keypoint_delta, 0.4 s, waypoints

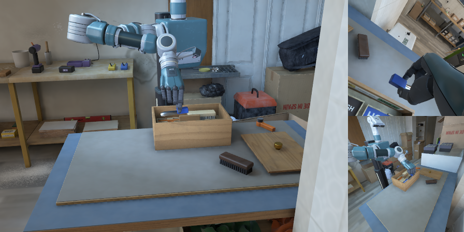R 9 377 1041, 6 100 -5, 11 -6 -99, 9, tips 15 29 124, 15 61 125, 6 46 63, -10 42 56, -22 42 51. Base. Camera 557, -1 36 93, 100 2 0

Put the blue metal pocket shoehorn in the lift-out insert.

R491546567505499494504501512t501515496i502488496m500500500r500500500l501500500
